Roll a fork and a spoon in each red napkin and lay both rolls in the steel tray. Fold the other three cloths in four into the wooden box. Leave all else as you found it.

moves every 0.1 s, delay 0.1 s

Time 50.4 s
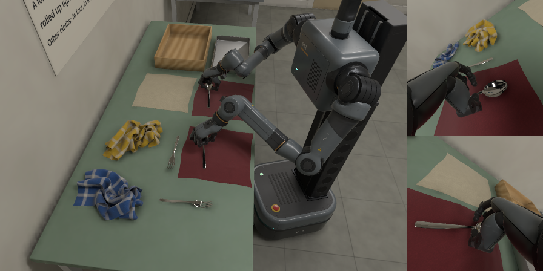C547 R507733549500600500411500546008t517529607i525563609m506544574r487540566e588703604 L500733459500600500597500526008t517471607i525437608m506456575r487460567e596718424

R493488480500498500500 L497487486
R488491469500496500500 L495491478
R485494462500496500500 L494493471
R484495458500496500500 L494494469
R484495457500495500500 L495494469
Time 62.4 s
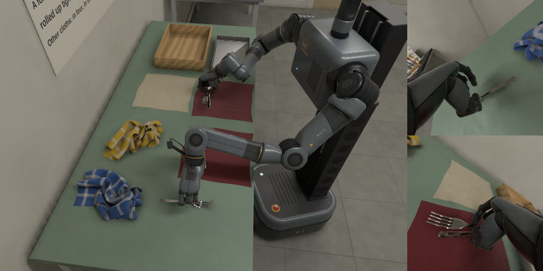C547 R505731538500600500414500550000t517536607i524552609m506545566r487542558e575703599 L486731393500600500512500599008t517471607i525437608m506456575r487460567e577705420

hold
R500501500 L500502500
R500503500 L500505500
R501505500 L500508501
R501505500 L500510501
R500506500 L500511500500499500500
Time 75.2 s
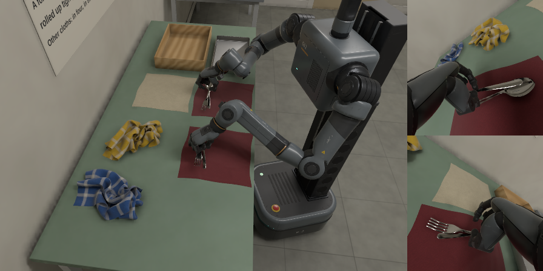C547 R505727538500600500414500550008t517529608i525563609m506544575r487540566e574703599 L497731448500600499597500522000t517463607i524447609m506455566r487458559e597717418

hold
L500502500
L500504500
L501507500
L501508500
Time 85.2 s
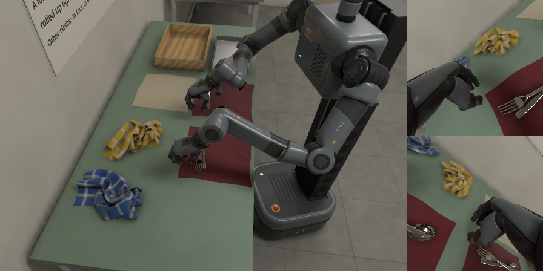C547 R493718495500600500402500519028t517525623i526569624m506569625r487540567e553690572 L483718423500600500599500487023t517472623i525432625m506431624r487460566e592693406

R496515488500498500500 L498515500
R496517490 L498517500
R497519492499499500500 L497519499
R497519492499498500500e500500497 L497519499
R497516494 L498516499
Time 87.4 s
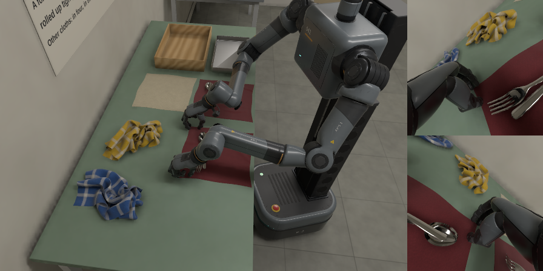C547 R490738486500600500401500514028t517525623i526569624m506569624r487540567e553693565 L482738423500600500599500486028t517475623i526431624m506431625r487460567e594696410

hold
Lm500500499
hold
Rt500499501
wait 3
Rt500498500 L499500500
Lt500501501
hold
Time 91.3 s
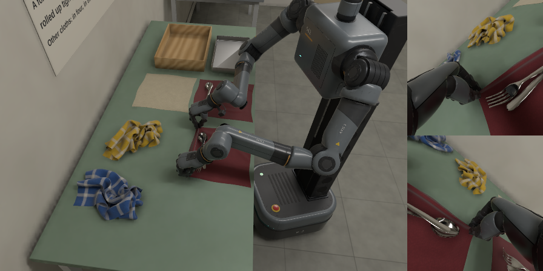C547 R494734486495600500401495514000t517538624i524550625m506547625r487540561e555693566 L486735423495600501599505486000t516461624i524448625m506453624r487459561e600698409

R505494500501500505500e499499504 L505494498501500505500
R506494500501500506500r500501498 L505493498500500505500r500499497
R506494500501500506500 L506494499500500506500
R506494500501500506500r500501499 L506494499501500506500
R506495500501500506500m500487492r500501499 L506495499501500506500r500499499
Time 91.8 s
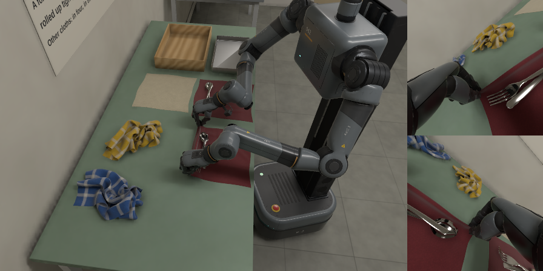C547 R496731486485599502402485514000t517538624i524550625m506547624r487541558e555693568 L488732422486599502598515486000t516461624i524448625m506453624r487458557e606700408

R505496500500500505500r500501499 L505495499501500505500
R504498500500500503500r500501499 L504497499501500503500
R502499500r500501499
L500499500
hold
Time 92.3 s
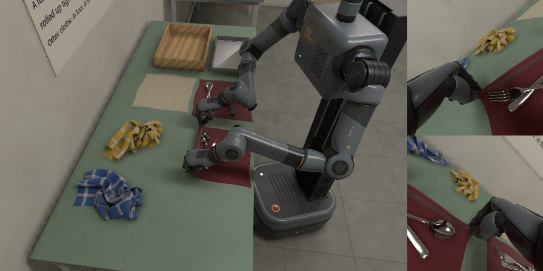C547 R498730485479598502403479513000t517538624i524550625m506546624r486543556e556694568 L490730422480598503597521487000t516461624i524449625m506453624r486458557e611701408

hold
hold
R502500500501500501500 L502500499500500501500
R504500499501500502500 L504500499500500503500
R507499499500500504500 L507500499500500504500
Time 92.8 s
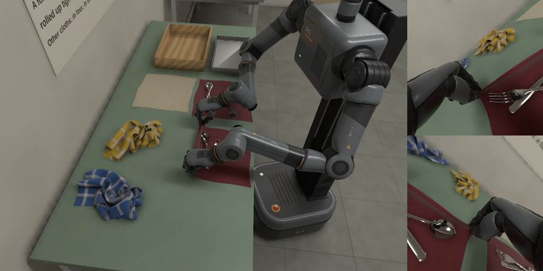C547 R499730485478597503403478513000t517538624i524550625m506546624r486543556e556694568 L490730422478597503597522487000t516461624i524449625m506453624r486458557e612701408

R509499499500500505500 L509499499500500504500
R510499500501500505500 L509499499501500504500
R509499499501500504500 L509499499501500505500
R509500499501500504500 L509500498501500505500
R509500499501500505500 L509500498500500505500
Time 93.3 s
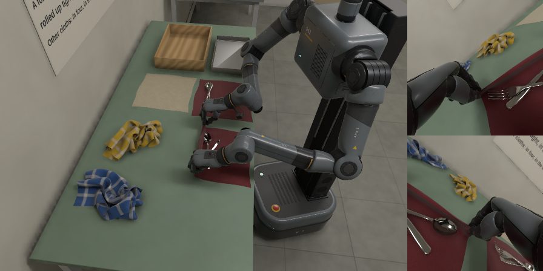C547 R504729485470595504406469513000t517538624i524550625m506546624r486543556e558695569 L495729421470595504594531487000t516461624i524449625m506453624r486458557e620703409

R509500499501500505500 L509500499500500504500
R509501499501500504500 L509501499501500504500
R509502499500500504500e501500500 L508502499501500504500
R509503499500500504500 L508502499500500504500
R508502500501500503500 L508503499500500504500
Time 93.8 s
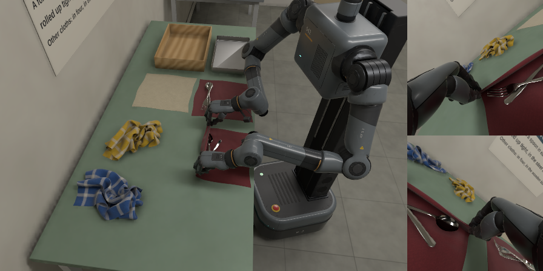C547 R508730484462592504409461513000t517538624i524550625m506546624r486543556e559696568 L499730421462592505592538488000t516461624i524449625m506453624r486458557e628703410

R509503500501500503500 L508503499501500503500
R509503499500500504500 L508502499501500503500
R509502499500500504500 L509502498500500504500
R509502499501500503500 L509503498500500504500
R509502499501500503500 L508503499501500503500
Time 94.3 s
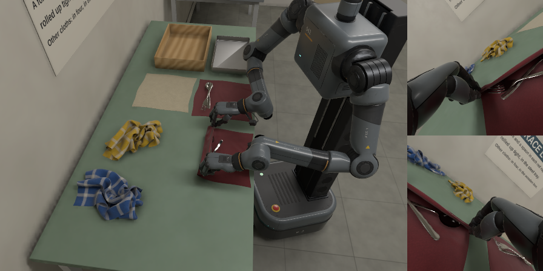C547 R512731484456590505411456512000t517538624i524550625m506546624r486543556e560697568 L503731420457590505589544488000t516461624i524449625m506453624r486458557e633704411

R507502499500500503500 L506502499501501503500
R504502499500500502500 L504501499
R502501500 L502501499500500501500
hold
hold
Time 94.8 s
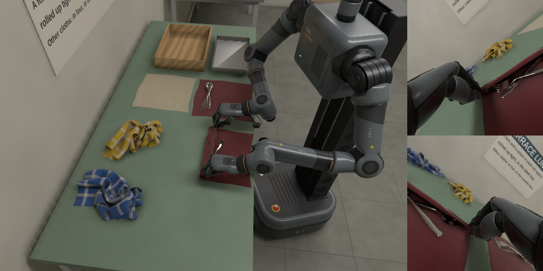C547 R515731483453588506413453512000t517538624i524550625m506546624r486543556e562698567 L506732420453588507587547488000t516461624i524449625m506453624r486458557e638703412

hold
hold
R501500500 L501500500
R502501500 L502500500
R503501500500500501500 L503501500500500501500
R504502500 L505502499
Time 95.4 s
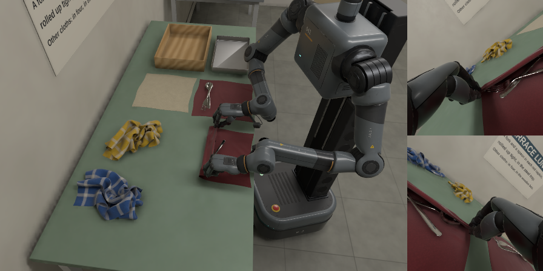C547 R515732483453588506413452512000t517538624i524550625m506546624r486543556e562698567 L506732420453588507587548488000t516461624i524449625m506453624r486458557e638703412

R505502500501500502500 L507502499500500501500
R505502500 L508502499500500502500
R505503500500500502500 L508503498500500502500
R505504500 L507504499
R505504500 L506505499
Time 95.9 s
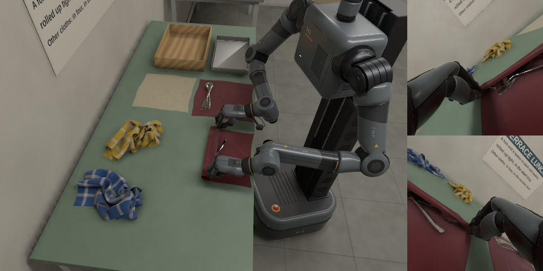C547 R518733483450587506414450512000t517538624i524550625m506546624r486543556e563699567 L510733419451587507586550488000t516461624i524449625m506453624r486458557e642703412

R505505500 L505505499
R504505499e499500498 L505505499
R503504500 L504505499
R502503500 L503504500
hold
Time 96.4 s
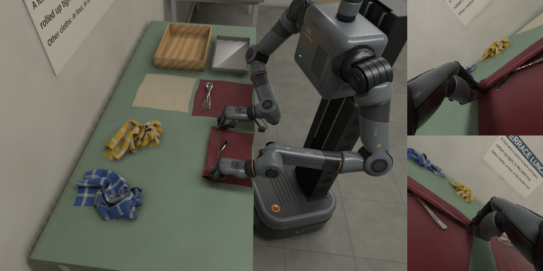C547 R520736483450586506414450512000t517538624i524550625m506545624r486543556e563700566 L513736419451587507586550488000t516461624i524449625m506453624r486458557e645702413

R501501500 L501500500
hold
hold
hold
hold
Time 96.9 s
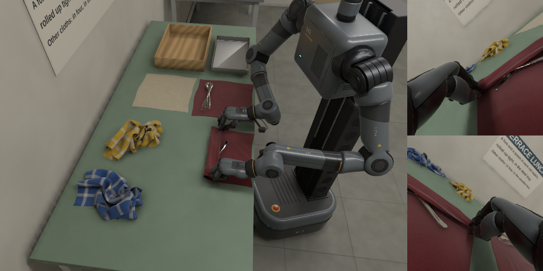C547 R520736483450587506414450512000t517538624i524550625m506545624r486543556e564700566 L513736419451587507586550488000t516461624i524449625m506453624r486458557e645702413

Rt503529487m500489493 Lt504471487i499517493m500511494
Rt502518492i500494497m500498496r500499503 Lt503482492i499508496m500503497r500501503
Rt500501498i501506500m500511500r500500506 Lt501500498i501494500m500490500r500502506
Rt500492500i501513501m500516501r500498509 Lt500509500i501488500m500484501r500502507
Rt499489501i501515501m500517502 Lt500512500i501487499m500484501r500501507
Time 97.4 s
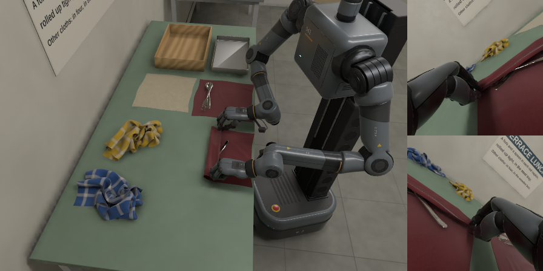C547 R520736483450587506414450512000t518539623i524555625m506552623r487542561e564700566 L513736419451587507586550488000t517460623i524445625m506448623r487459561e645702413

Ri501509499m500510501r500499504 Li501491499m500490501
Rt500496500i500502499m500503500 Lt500504500i500497499m500497500
Rr500500501 Li500501500
R500500500i500499500 Lm500501500
Rt500498501 Lt500499500
Rt500498501
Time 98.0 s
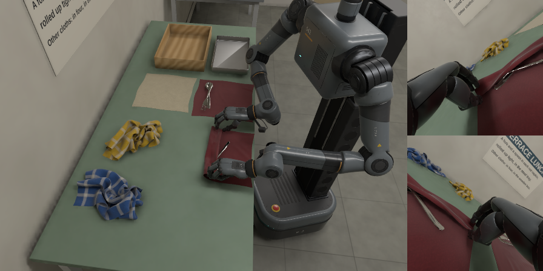C547 R520736483450586506414450512017t517530623i525564625m506564625r487540567e564700566 L513736419451587507586550488018t517471623i525436624m506436624r487460567e645702413

hold
Rt500497500
R500500501 L500500499
R502500502500500499500t499497500 L501499498500500499500
R504499504500500498500 L502498496500500498500
R505498506500500496500 L504497493500500497500
R506496507499500495500 L505496492499500496500
R506495507499500495500t500501500 L505495493499500495500
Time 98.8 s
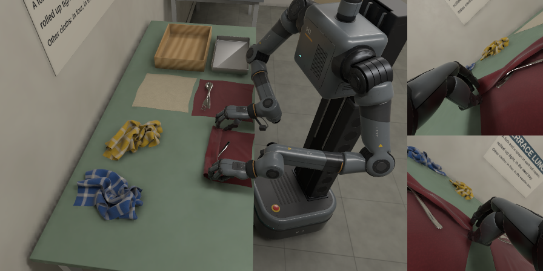C547 R522735485454589506412454512020t516528623i525564625m506564625r487540567e565700569 L514735417454588506588547488018t517470623i525436624m506436624r487460567e646700409

R504492505499500494500 L504492494499500493500
R501488501499501491500 L502488497499500490500
R500485498499500488500t500501500 L500485500498500488500
R499483496498500487500 L499483501498500487500
R498483496498500488500e495499494 L500483502498500487500
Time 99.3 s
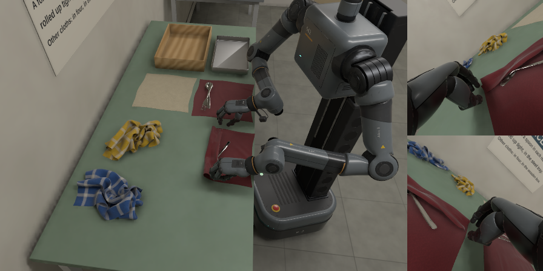C547 R524729486469595504406469513019t516529623i525564625m506564625r487540567e565700570 L516730415469595504594531487018t517470623i525436624m506436624r487460567e641697402

R498486496499500490500e494498494 L500486502499500490500
R499490497499500493500 L500490502499500493500
hold
R500498500500500499500
hold
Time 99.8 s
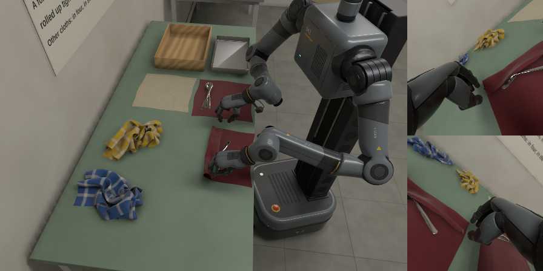C547 R524724484482598502402482513018t516529623i525564625m506564625r487540567e564699568 L516724416483598502598518487018t517470623i525436624m506436624r487460567e636695398

hold
R499500497t500496500i500504500m500504500 L502500499500500499500t500505500i500495500m500495500
R498501494t500490500i501510500m500510500 L504500499t500506500i501494500m500494500
R497501491500500499500t500486500i501514500m500514500 L507499499500501498500
R496500489500500498500t500483500i502516500m500516500 L509499499500501497500
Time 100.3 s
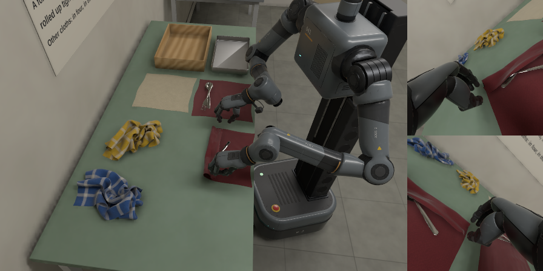C547 R523724482483599502402483513032t516523624i526571625m506571625r487540567e563699565 L518724415484599502598516486027t517475623i525431624m506431624r487460567e637694397

R496500488500500498500t500483500i502517500m500517500 L510500499499501497500
R496500488499500498500t500482500i502517500m500517500 L510501498499500497500
R495500488499500498500t500485500i501513500m500515500 L510500498500500497500
R495500488500500498500i501508500 L509499499500501497500
R496500488500500498500 L509500499499501497500
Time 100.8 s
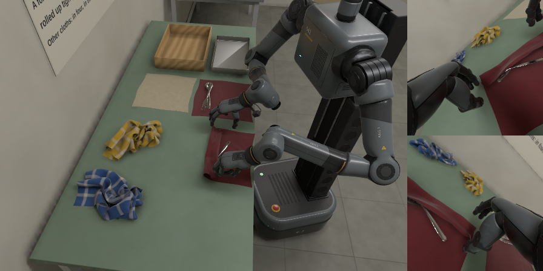C547 R521724476487599501402487514084t516496624i528597625m506597625r487540567e561700558 L523724415489599502598511485029t517476623i526430624m506430624r487460567e639692395

R496500488499500498500 L510500498499501497500
R496500489499500498500 L510500499500500497500
R496500488500500498500 L510500499500500497500
R496501489500500498500 L510500498499501497500
R496501489499500498500 L509501498499501497500
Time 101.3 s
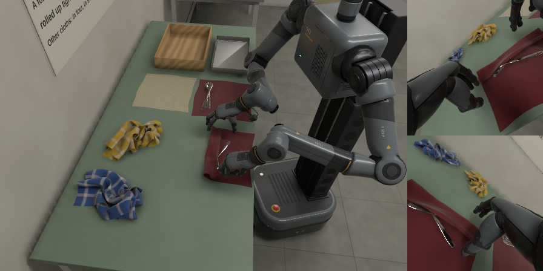C547 R519725469491600501401491514088t516494624i528599625m506599625r487540567e560699552 L529724414495600501599505484029t517476623i526430624m506430624r487460567e643689394

R497502490499500498500e495497492 L509502499500500497500
R497502491500500498500 L509503500500500497500
R497503492500500498500 L510504500
R497504492499500498500 L510504500500501498500
R497505492499500498500 L509505500
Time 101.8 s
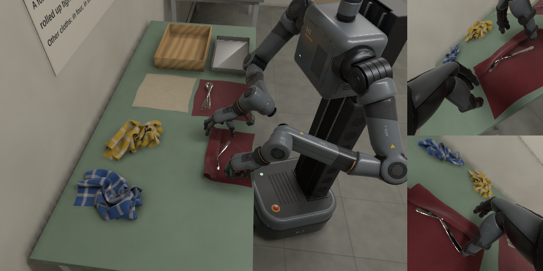C547 R517726464495600501401495514088t516494624i528599625m506599625r487540567e559698547 L534726413499600500599501483029t517476623i526430624m506430624r487460567e646688394

R497505494499500498500 L509506501
R498506495499500498500 L509507501
R498507496500500498500 L509507501
R499506497 L507507501
R499504498500500499500 L505506501
